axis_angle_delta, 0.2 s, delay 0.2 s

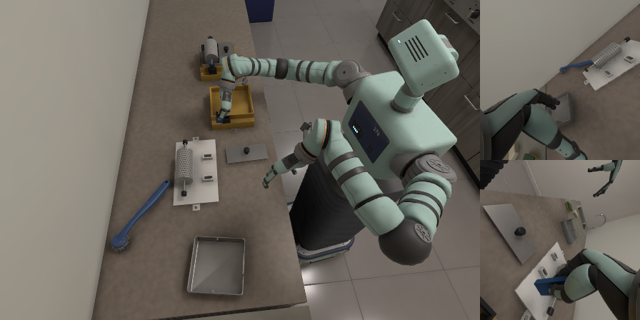R 537 -282 155, 39 -6 -92, 17 99 0, 4, tips 12 28 104, 15 44 106, 3 46 105. L 426 101 258, 0 1 -100, -99 -14 0, 81, tips 13 10 103, 18 -89 104, 3 -89 105. Base. Camera 630 440 950, -12 -53 -84, -97 24 -1

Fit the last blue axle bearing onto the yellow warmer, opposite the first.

right position: -3.2 -6.4 -2.6; rotation: 0.00 0.41 0.91 0.9; gripper: 0.0; thumb: 0.3 1.9 -0.7; index: 0.2 -1.6 -0.7; middle: 0.0 -0.4 -0.2
left position: 0.0 -0.1 0.0
base: 0.0 0.0 0.0
